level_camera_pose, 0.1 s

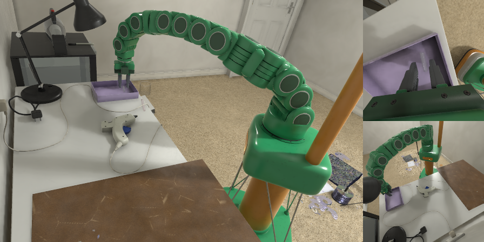R -211 595 1185, 0 100 1, 96 0 26, 28. Camera 1388, 8 54 84, 99 -15 0
R447649546500600501596500526028

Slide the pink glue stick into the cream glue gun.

R451642542500600501596500526032
